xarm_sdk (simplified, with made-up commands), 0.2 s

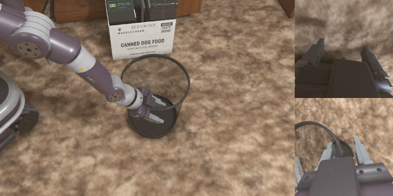R 409 -673 283, 43 -51 -74, -87 -45 -20, 50. L 410 -47 154, 0 0 -100, 0 -100 0, 94. Camera -36 -916 1170, 45 30 -84, 58 -82 2
right.set_servo_cartesian([409.5, -673.3, 283.5, -165.1, -39.7, -72.1])
right.set_gripper_position(453)
left.set_servo_cartesian([410.0, -47.2, 153.7, -179.9, 0.1, 0.0])
left.set_gripper_position(850)

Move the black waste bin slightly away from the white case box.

right.set_servo_cartesian([410.4, -666.3, 266.8, -168.9, -41.4, -68.6])
left.set_servo_cartesian([410.0, -46.9, 153.5, -179.9, 0.1, 0.0])
